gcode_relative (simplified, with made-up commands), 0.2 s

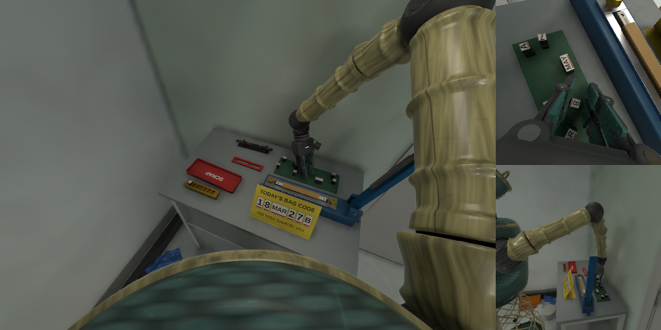R 672 -288 48, -45 -21 -87, -41 91 -1, 24. Base. Head -2 49. Camera 128 -4 731, 65 -3 -76, -4 -100 0

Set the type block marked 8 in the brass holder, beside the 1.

G91 G1 X0.3 Y-0.4 Z-0.5 A0.0 B0.0 C0.0 S9.5
